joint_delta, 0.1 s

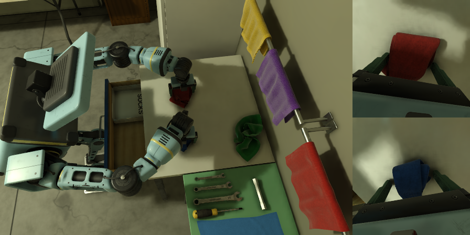R joints 131 21 -93 66 -86 91 -39, 649 -150 135, 0 -1 -100, 99 -10 0, 110. L joints 130 6 -92 38 93 -92 -57, 700 125 136, 0 1 -100, 100 3 0, 110. Torso joints 253. Base. Camera 566 -549 1212, 6 44 -90, 99 -16 -1

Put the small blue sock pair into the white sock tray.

R498500499500499498500500 L499500500500499501500500 B500500500
